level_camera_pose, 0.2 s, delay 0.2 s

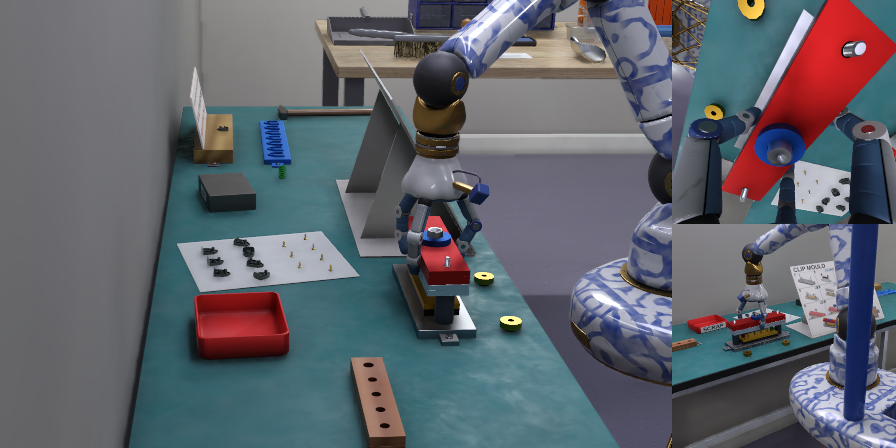R 147 548 1413, 0 100 0, -99 0 -10, 71, tips 0 -37 148, 37 29 147, -38 28 146. Base. Camera 623, 1 34 94, 100 -2 0
R537637603500600500401500490071t500500500i500500500m500500500 B500500500

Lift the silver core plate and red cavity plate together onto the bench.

R537636603499600500401499490055t500542478i484466491m516466491
